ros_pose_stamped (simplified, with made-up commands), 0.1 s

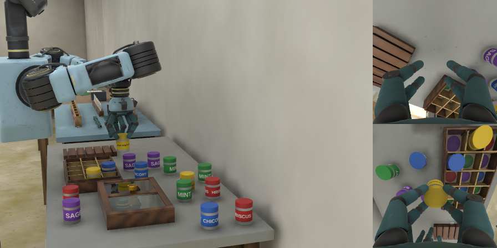R 378 20 148, 1 -1 -100, -98 22 -1, 25, tips 19 -19 130, 19 22 130, -19 23 131, -19 -20 130. L 438 217 105, 0 0 -100, 31 -95 0, 42, tips 19 30 131, 19 -29 131, -19 -29 131, -19 29 131. Base. Camera -191 -1530 502, 46 87 -19, 88 -47 -1
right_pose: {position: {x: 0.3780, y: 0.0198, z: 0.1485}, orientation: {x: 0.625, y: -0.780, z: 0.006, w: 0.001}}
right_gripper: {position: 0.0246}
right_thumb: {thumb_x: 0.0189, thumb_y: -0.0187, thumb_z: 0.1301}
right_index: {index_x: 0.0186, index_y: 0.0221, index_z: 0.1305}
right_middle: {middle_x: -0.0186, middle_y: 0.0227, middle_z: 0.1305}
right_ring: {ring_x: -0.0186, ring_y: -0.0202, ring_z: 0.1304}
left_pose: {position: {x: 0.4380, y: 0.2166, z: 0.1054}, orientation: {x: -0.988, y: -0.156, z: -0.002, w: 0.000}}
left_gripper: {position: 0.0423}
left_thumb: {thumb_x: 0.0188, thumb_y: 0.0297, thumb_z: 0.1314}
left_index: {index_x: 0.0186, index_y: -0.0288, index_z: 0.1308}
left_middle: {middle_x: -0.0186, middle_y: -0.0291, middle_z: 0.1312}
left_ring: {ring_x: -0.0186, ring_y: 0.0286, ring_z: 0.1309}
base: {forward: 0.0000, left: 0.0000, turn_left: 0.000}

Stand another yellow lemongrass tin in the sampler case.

right_pose: {position: {x: 0.3398, y: 0.0675, z: 0.1407}, orientation: {x: 0.626, y: -0.780, z: 0.002, w: 0.000}}
right_gripper: {position: 0.0097}
right_thumb: {thumb_x: 0.0185, thumb_y: -0.0078, thumb_z: 0.1263}
right_index: {index_x: 0.0186, index_y: 0.0037, index_z: 0.1239}
right_middle: {middle_x: -0.0186, middle_y: 0.0040, middle_z: 0.1239}
right_ring: {ring_x: -0.0186, ring_y: -0.0020, ring_z: 0.1233}
left_pose: {position: {x: 0.4380, y: 0.2167, z: 0.1054}, orientation: {x: -0.988, y: -0.156, z: -0.002, w: 0.000}}
left_gripper: {position: 0.0426}
left_thumb: {thumb_x: 0.0188, thumb_y: 0.0297, thumb_z: 0.1315}
left_index: {index_x: 0.0186, index_y: -0.0295, index_z: 0.1304}
left_middle: {middle_x: -0.0186, middle_y: -0.0296, middle_z: 0.1310}
left_ring: {ring_x: -0.0186, ring_y: 0.0298, ring_z: 0.1306}
